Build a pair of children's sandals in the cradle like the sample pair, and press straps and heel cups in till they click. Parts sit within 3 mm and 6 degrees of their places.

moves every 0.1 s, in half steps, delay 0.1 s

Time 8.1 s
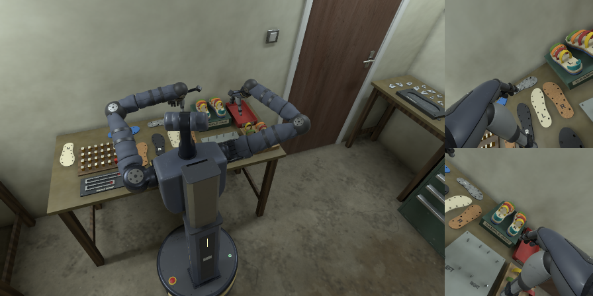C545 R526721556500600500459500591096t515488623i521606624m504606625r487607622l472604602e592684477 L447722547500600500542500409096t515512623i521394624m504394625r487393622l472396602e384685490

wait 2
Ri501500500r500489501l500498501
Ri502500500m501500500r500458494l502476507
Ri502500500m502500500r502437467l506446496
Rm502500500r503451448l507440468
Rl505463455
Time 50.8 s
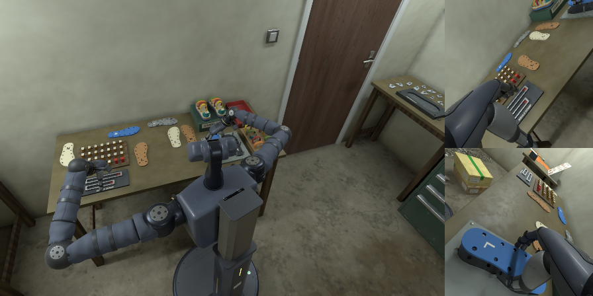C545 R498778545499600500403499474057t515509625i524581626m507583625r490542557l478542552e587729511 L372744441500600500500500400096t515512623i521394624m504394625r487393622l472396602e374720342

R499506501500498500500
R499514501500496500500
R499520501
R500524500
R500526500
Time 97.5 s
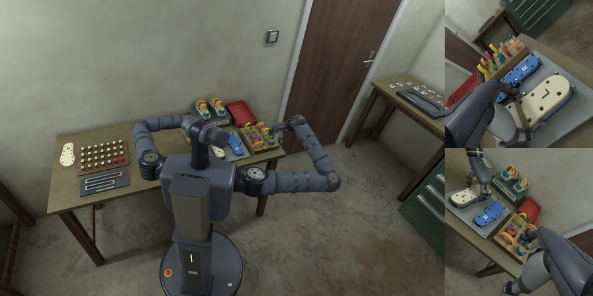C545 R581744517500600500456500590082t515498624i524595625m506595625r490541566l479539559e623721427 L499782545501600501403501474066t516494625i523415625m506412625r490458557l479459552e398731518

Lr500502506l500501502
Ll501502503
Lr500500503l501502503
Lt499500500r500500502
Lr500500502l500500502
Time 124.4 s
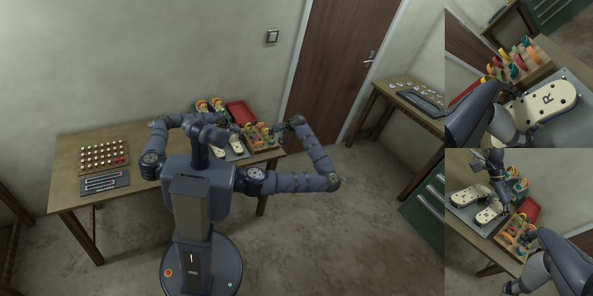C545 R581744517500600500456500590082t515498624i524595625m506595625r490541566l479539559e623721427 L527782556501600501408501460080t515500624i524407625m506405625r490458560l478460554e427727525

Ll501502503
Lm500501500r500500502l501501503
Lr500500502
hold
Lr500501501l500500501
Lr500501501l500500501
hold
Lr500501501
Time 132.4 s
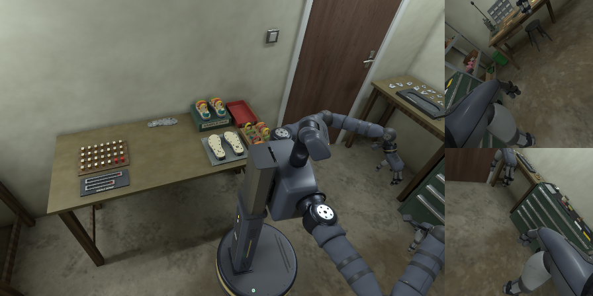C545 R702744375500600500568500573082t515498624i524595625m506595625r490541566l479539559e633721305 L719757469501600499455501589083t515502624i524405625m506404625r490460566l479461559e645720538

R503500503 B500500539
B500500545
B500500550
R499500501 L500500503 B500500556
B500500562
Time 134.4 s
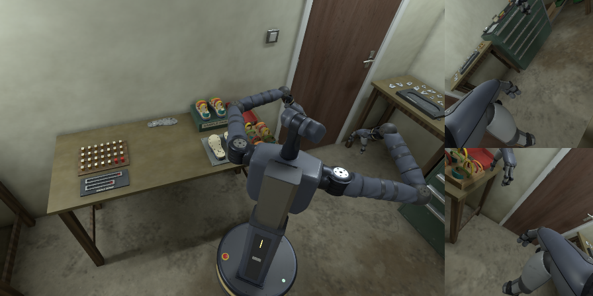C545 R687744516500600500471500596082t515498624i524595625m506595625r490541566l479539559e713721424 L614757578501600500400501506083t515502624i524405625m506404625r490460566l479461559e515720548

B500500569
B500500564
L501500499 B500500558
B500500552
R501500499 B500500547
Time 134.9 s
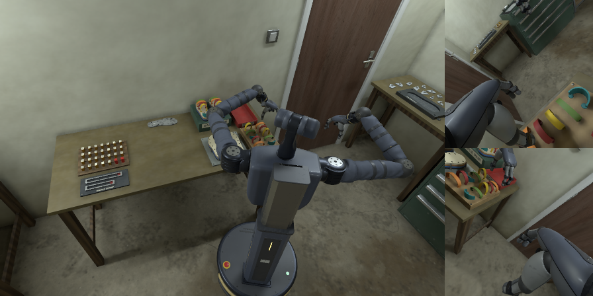C545 R663744541500600500449500586082t515498624i524595625m506595625r490541566l479539559e712721457 L578757584501600500402501482083t515502624i524405625m506404625r490460566l479461559e490721531

B500500540
R501500499 L501498499 B500500533
L503498500 B500500526
B500500519
R501500499 B500500511
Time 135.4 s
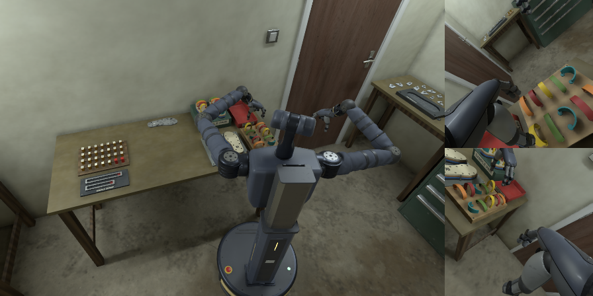C545 R649744552500600500439500579082t515498624i524595625m506595625r490541566l479539559e708721473 L558757583501600500405501469083t515502624i524405625m506404625r490460566l479461559e480720521

L503500500
hold
R501500499
hold
hold
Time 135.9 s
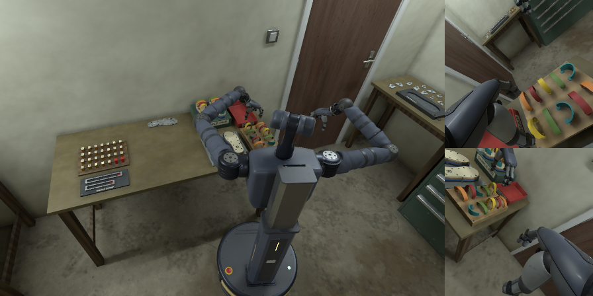C545 R648744552500600500438500578082t515498624i524595625m506595625r490541566l479539559e708721473 L557757583501600501405501468083t515502624i524405625m506404625r490460566l479461559e479720521

L497502500t500499500i500502500m500501500
L487510504500498500500t500490500i500510500m500510500
L476522510t500487500i500513500m500512500
L473530513499498501500t500492500i500501500m500507500
L477532511499498501500t500495500i500503500m500502500
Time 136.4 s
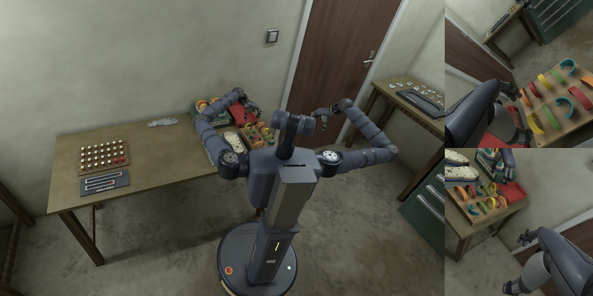C545 R648744552500600500438500578082t515498624i524595625m506595625r490541566l479539559e708721473 L553761585501600500406501467061t515491624i524415625m506415625r490460566l479461559e478723520

L486534506t500498500i500504500m500503500
L494530503t500498500i500503500m500502500
L499518499t500493500i500503500m500505500r500500498l501499498
L500506500t500499500i500501500m500501500r500500501l501500500
L500500500t500495500i500504500m500503500r500500499l500500499
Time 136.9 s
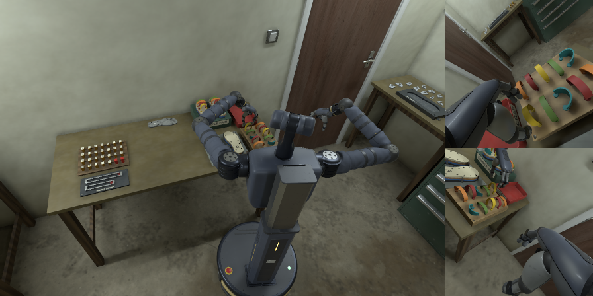C545 R648744552500600500438500578082t515498624i524595625m506595625r490541566l479539559e708721473 L551767586500600500406500466053t515486624i524418625m506419625r490460565l479461559e477726520

Lt500502500i500501500m500499500r500500501l500500501
L501502499500498500500t500502500i500499500m500499500l500500501
L504516499m500499500
L507532496i500499500
L507544496
L501548499501500501500e500514500
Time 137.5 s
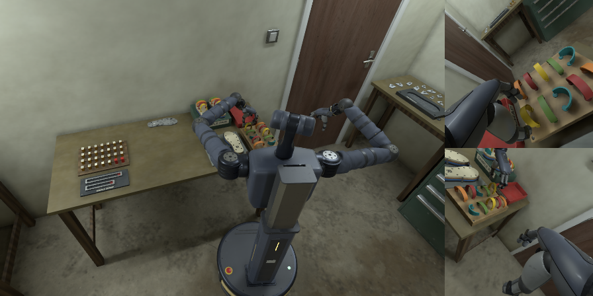C545 R648744552500600500438500578082t515498624i524595625m506595625r490541566l479539559e708721473 L552772585500600500406500466055t515487624i524418625m506418625r490460566l479461560e478729520

L500540500e500510500
L500528500
L500514500
L499506499
hold
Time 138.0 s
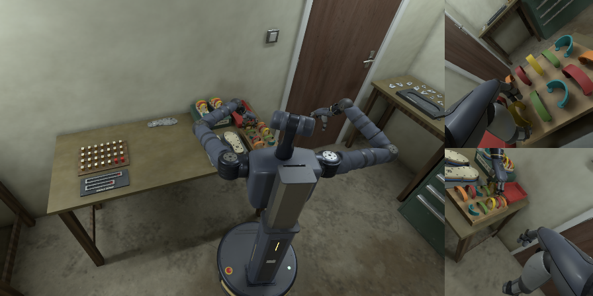C545 R648744552500600500438500578082t515498624i524595625m506595625r490541566l479539559e708721473 L553780585500600500406500466055t515487624i524418625m506418625r490460566l479461560e478731519

hold
Lt500496500i500504500m500504500
Lt500488500i500512500m500512500
Lt500488500i500512500m500512500
Lt500497500i500509500
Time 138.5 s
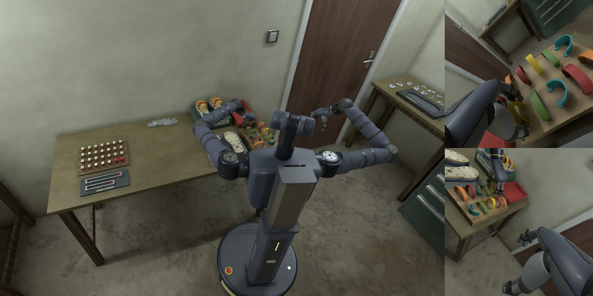C545 R648744552500600500438500578082t515498624i524595625m506595625r490541566l479539559e708721473 L552780585500600501406500466043t515483625i524426626m506425626r490460566l479461560e477731519

Lt500496499i499500499m500500499
Lt501489498i499500499m500501498r500500498l500499498
L500496500t501485497i499501499m500502498r500500497l501500497
L500476500t501488498i499505499m500504499r500500497l501500497
L500452500i499507499m500507499r500500497l501499497
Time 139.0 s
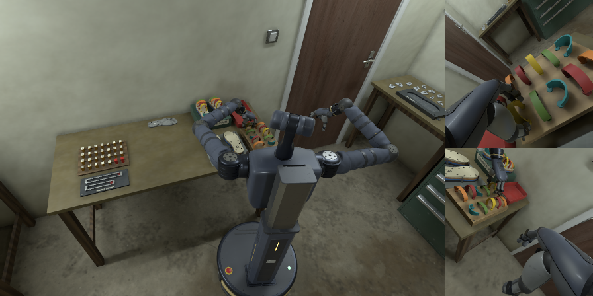C545 R648744552500600500438500578082t515498624i524595625m506595625r490541566l479539559e708721473 L552778585500600500406500466043t515481624i524424625m506424625r490460563l479461557e477730519

L499438499r500500497l501499498
L496434496r500500497l500500498
L480444480t500489498r500499497l500500498
L462456462
L442470442i500506499r500499497l500499498e432482458
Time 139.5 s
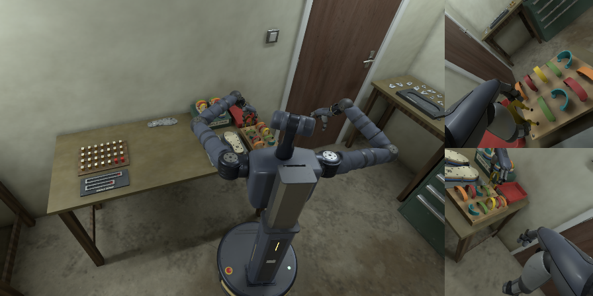C545 R648745553500600500438500578082t515498624i524595625m506595625r490541566l479539559e708721473 L548763581500600501406500466042t516482624i523425625m506425625r490459559l479460553e472724517

L430478431
L426488427
L425494425r500499499l500499499
L425498425
L425498425
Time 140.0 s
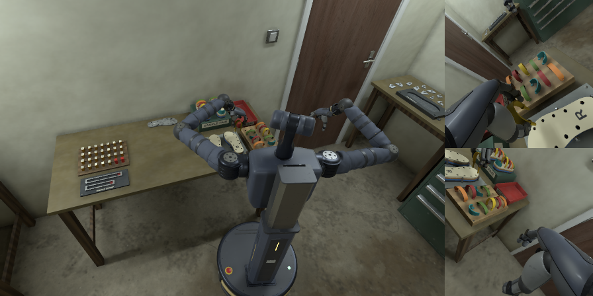C545 R648744552500600500438500578082t515498624i524595625m506595625r490541566l479539559e708721473 L529760562500600501406500465042t515482624i524425625m506425625r490458556l478458551e452723499

L425502425e439498414
L426504427e446494413
L426506427
L428510428
L436516437
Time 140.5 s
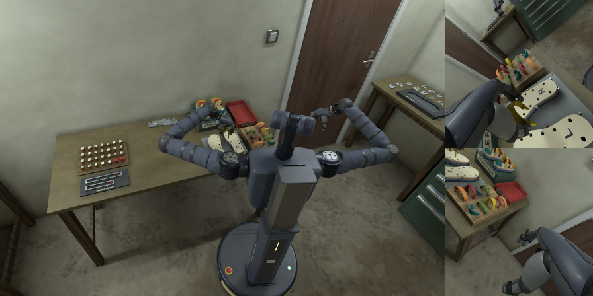C545 R648744552500600500438500578082t515498624i524595625m506595625r490541566l479539559e708721473 L509761542500600501406500465042t515482624i524425625m506425625r490458556l478458551e438723475

L449522449
L470530470
L489532489
L497522497
hold
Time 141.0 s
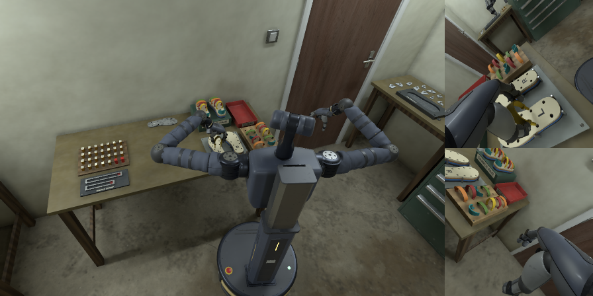C545 R648744552500600500438500578082t515498624i524595625m506595625r490541566l479539559e708721473 L502768535500600501406500466042t515482624i524425625m506425625r490458556l478458551e434724464

hold
hold
L500502500
L500506500503502500500
L499510499506504500500
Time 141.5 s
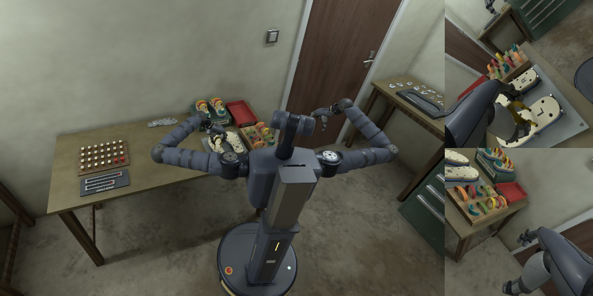C545 R648744552500600500438500578082t515498624i524595625m506595625r490541566l479539559e708721473 L502768535500600501406500466042t515482624i524425625m506425625r490458556l478458551e434724464

L499510499
L500510500
L499510501
L500510500
L500510500
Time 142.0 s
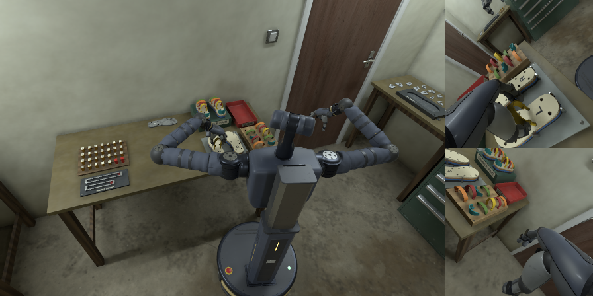C545 R648744552500600500438500578082t515498624i524595625m506595625r490541566l479539559e708721473 L502771535500600503406501467042t515482624i524425625m506425625r490458556l478458551e434724463

L500512500
L500512500
L500510500
L500510500
L500510500
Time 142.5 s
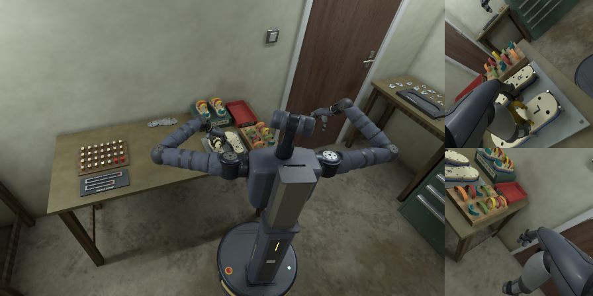C545 R648744552500600500438500578082t515498624i524595625m506595625r490541566l479539559e708721473 L502774535500600503405501467042t515482624i524425625m506425625r490458556l478458551e434725463

L500510500
L500510500
L500510500
L500508500
hold
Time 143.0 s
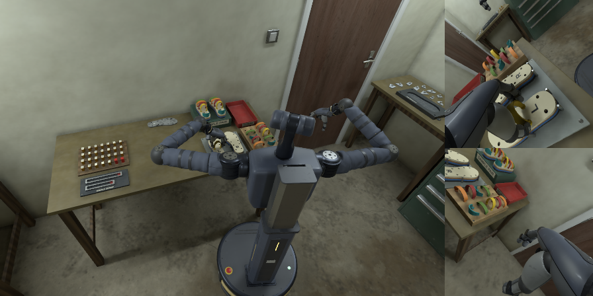C545 R648744552500600500438500578082t515498624i524595625m506595625r490541566l479539559e708721473 L502777535500600503406501467042t515482624i524425625m506425625r490458556l478458551e434726463

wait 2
Lt500494499i500503500m500503499
Lt501500500i500501500m500501500
Lt500501500i500498500m500498500
Lt500502500i500497500m500497500
Lt500503500i500496500m500496500
Lt500504500i500496500m500496500r500501502l500501501
Lr500503503l500500503
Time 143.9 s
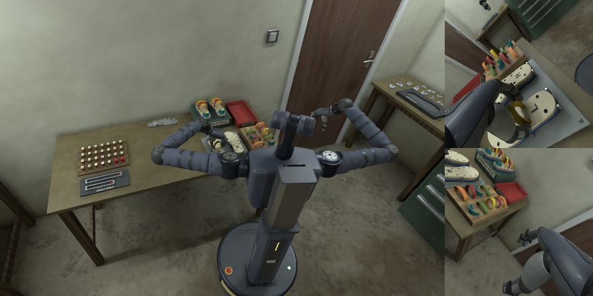C545 R648744552500600500438500578082t515498624i524595625m506595625r490541566l479539559e708721473 L502777535500600503406501467050t516485624i524421625m506421625r490458556l478458551e434726463

Lt499502500r500501506l500501503
Li499499500r500500504l501503504
Lr500501503l501502504
Lr500500502l501501503
Lr500500502
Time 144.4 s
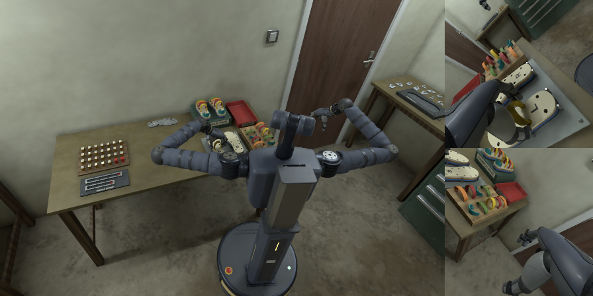C545 R648744552500600500438500578082t515498624i524595625m506595625r490541566l479539559e708721473 L502777535500600503406501467054t515488624i523419625m506419625r490460563l479461557e434726463

L500486500r500500502l500500502
L501464499r500500502
L501444499
L503434500
L518436510
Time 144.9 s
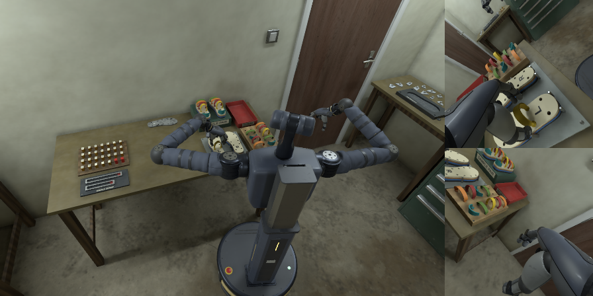C545 R648744552500600500438500578082t515498624i524595625m506595625r490541566l479539559e708721473 L502768535500600503405501467055t515488624i523419625m506419625r490460565l479461559e434724463

L543450522e510486549
L567466535
L584476543
L595486546499498499500
L596490548499498499500
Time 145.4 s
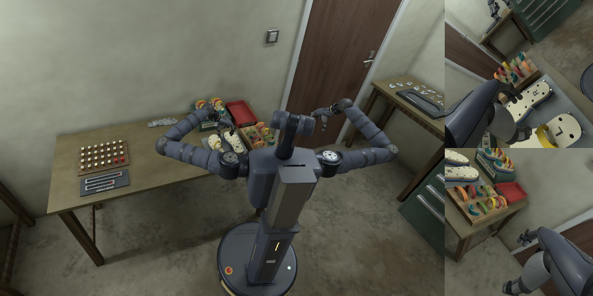C545 R648744552500600500438500578082t515498624i524595625m506595625r490541566l479539559e708721473 L517758543500600503406501467055t515488624i523419625m506419625r490460566l479461559e441722483

L595494546
L595498546500500500500e560492587
L596500548e565490582
L596500548500500500500e570488575
L595502546
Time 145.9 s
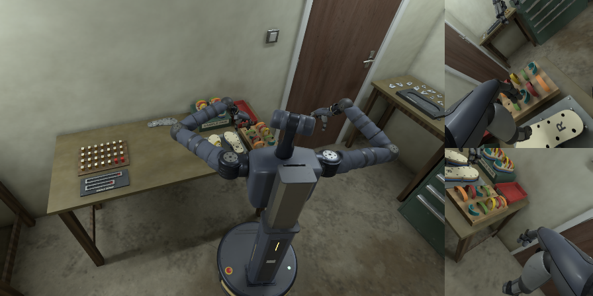C545 R648744552500600500438500578082t515498624i524595625m506595625r490541566l479539559e708720473 L543757556500600501406500467055t515488624i523419625m506419625r490460566l479461559e458720506

L595502546
L595506546500498500500
L595510546499498499500
L591518545
L582528542e579508534
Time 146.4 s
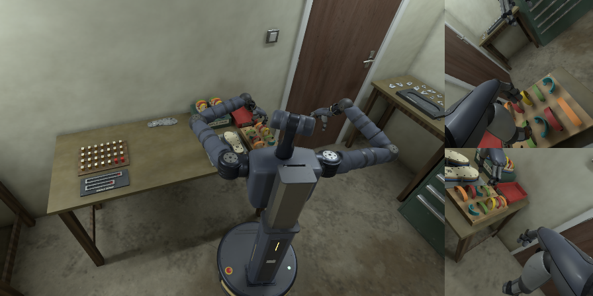C545 R648744552500600500438500578082t515498624i524595625m506595625r490541566l479539559e708721473 L569758568500600500406500466055t515488624i523419625m506419625r490460566l479461559e481721522

L560538531e562512525
L531542517e531516511
L511534506
L500516500
hold
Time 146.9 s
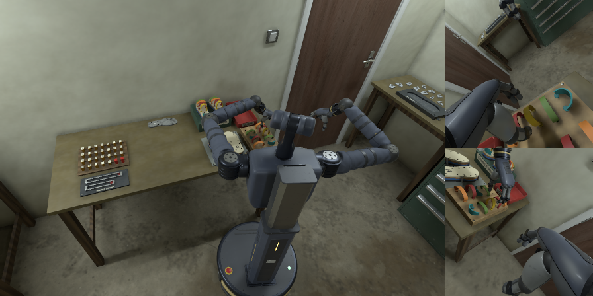C545 R648744552500600500438500578082t515498624i524595625m506595625r490541566l479539559e708721473 L580767574500600500406500466055t515488624i523419625m506419625r490460566l479461559e490724525

hold
L500500500
L501510499
L506524497
L507538496500502500500
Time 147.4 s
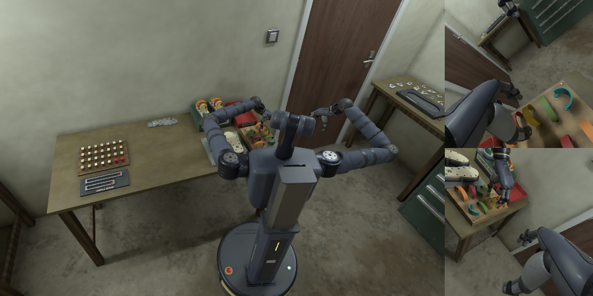C545 R648744552500600500438500578082t515498624i524595625m506595625r490541566l479539559e708721473 L580769574500600500406500466055t515488624i523419625m506419625r490460566l479461559e490725525

L504546499
L500546500
L499536499
L499522499
hold
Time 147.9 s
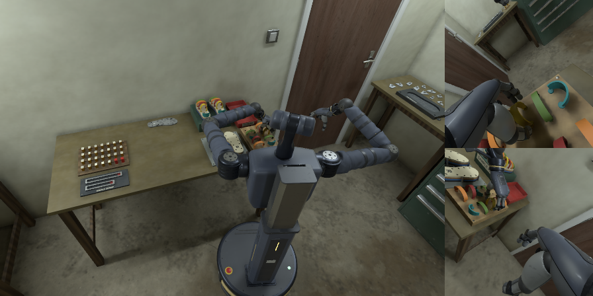C545 R648744552500600500438500578082t515498624i524595625m506595625r490541566l479539559e708721473 L581779573500600500406500467055t515488624i523419625m506419625r490460566l479461559e490731525

hold
L500500500
hold
Lt500491500i500508500m500509500
Lt500488500i500512500m500512500
Lt500488500i500512500m500512500
